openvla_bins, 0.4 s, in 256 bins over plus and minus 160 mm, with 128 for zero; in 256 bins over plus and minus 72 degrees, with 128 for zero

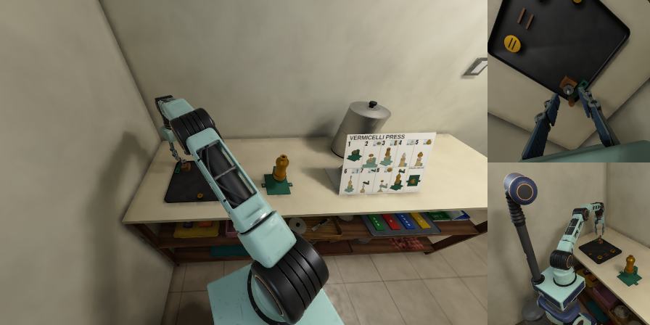R -330 -45 860, -7 66 75, -61 56 -55, 46. Base. Head -22 45. Camera 1497, 0 -71 -71

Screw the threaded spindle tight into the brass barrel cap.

126 128 129 128 126 126 84 128 128 128 128 128
